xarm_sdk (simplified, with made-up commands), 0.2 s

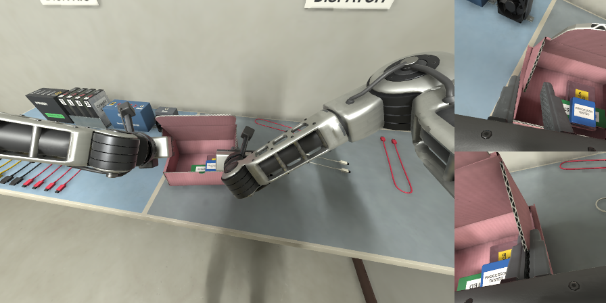R 499 -26 112, 88 0 -47, -1 -100 -3, 2. L 465 189 160, 75 4 -66, 7 -100 2, 28. Base. Head 0 45. Camera 122 0 482, 71 0 -71, 0 -100 0
right.set_servo_cartesian([498.7, -26.4, 111.7, -176.1, -61.7, -4.2])
right.set_gripper_position(18)
left.set_servo_cartesian([465.0, 188.7, 159.6, 178.5, -48.6, 5.1])
left.set_gripper_position(215)
base.move(0.0, 0.0, 0.0)
head.move(-0.1, 44.9)

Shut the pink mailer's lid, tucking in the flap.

right.set_servo_cartesian([498.4, -26.3, 111.7, -175.7, -62.1, -4.6])
right.set_gripper_position(2)
left.set_servo_cartesian([442.4, 193.2, 193.3, 192.0, -43.2, -14.4])
left.set_gripper_position(238)
base.move(-0.1, 0.0, 0.0)
